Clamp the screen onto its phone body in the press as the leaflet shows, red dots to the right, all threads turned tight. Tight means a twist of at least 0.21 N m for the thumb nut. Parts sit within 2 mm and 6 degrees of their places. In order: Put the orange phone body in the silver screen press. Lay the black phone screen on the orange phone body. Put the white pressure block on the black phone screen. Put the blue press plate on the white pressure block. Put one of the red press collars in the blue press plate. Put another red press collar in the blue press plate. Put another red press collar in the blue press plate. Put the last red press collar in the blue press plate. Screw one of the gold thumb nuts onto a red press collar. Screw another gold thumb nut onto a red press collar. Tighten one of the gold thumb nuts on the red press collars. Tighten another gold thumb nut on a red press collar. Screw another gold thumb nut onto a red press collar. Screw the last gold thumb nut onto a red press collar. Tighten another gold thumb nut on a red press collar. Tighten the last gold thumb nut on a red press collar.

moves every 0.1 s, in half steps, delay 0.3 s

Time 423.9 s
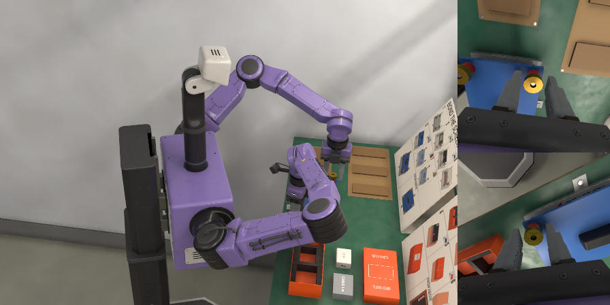C536 R558816600500600500532500595038e561746518 L592816647500600500599500487038e523738689

R500500500
R500500500500496500500
hold
hold
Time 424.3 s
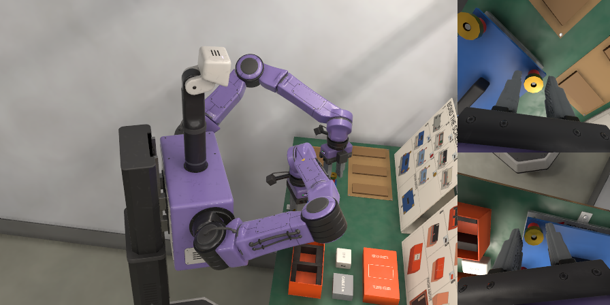C536 R558816600500600500474500597038e561745518 L592816647501600500590500544038e523737687

R500500500500500500462 L500500500500502500462
hold
hold
hold
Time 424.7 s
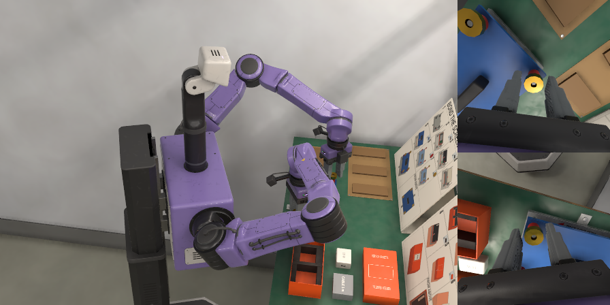C536 R558816600500600500472500596038e561745518 L592816647501600500589499545038e523737687

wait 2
R500500500500536500500 L500500500500534500500
R500500500500574500500 L500500500500572500500
R500500500500606500500 L500500500500606500500
R500500500500620500500 L500500500500622500500
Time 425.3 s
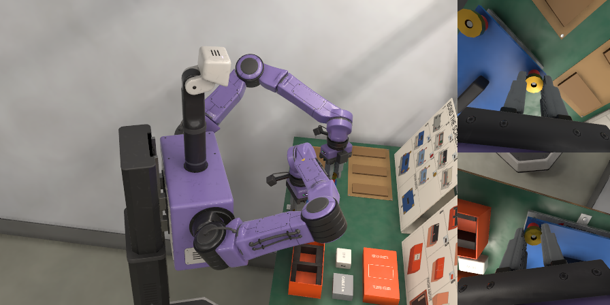C536 R558816600500600500472500596025e561745518 L592816647500600500589500545025e523737687

R500500500500628500500 L500500500500628500500
R500500500500630500500 L500500500500630500500
R500500500500630500500 L500500500500630500500
R500500500500630500500 L501500501500632500500
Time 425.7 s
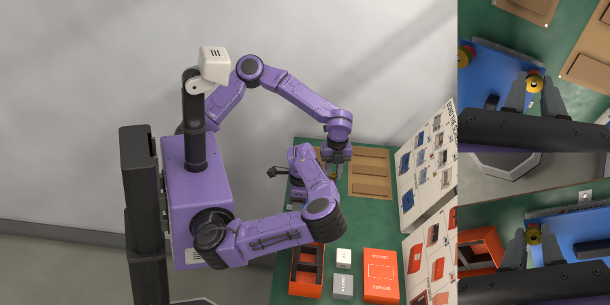C536 R558816600500600500527500596025e561746518 L592816647500600500600500491025e523738689

R500500500500632500500 L501500501500632500500
R500500500500632500500e507514496 L501500501500632500500
R500500500500632500500 L503500500500630500500
R500500500500630500500 L501500499500630500500
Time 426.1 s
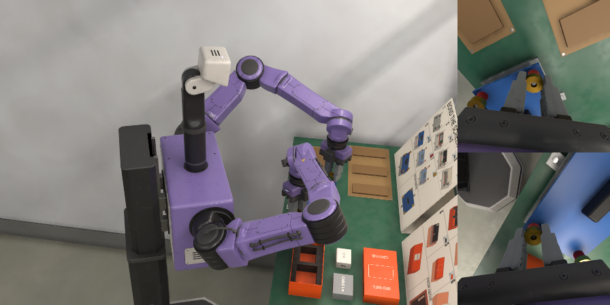C536 R558816600500600500588500547025e562747518 L592816647500600500562500422025e523740690

R500500500500630500500 L501500499500630500500
R500500500500630500500 L501500499499632499500
R500500500500630500500 L501500499499632499500
R500500500500632500500 L501500499499632499500
